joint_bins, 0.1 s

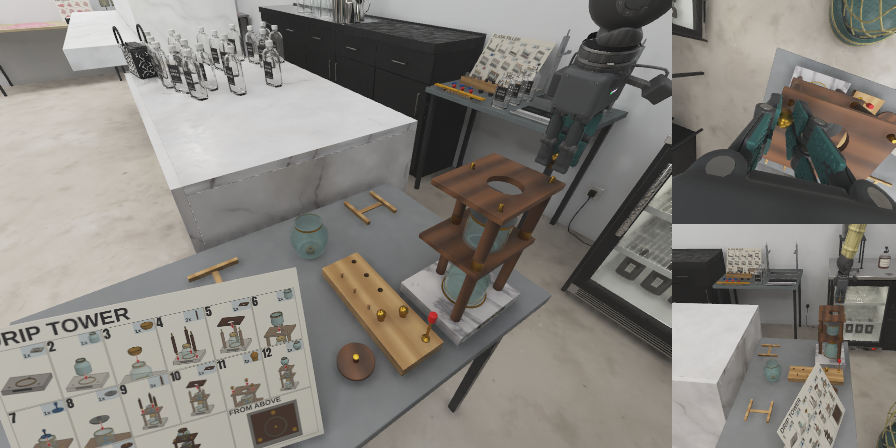R joints 159 16 -36 138 -40 -14 27, 391 -526 1136, -5 -17 -98, 44 88 -17, 17. Torso joints 821. Camera 480 78 1382, 39 -67 -64, -87 -50 0

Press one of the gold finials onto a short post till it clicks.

127 128 128 129 128 130 128 0 128
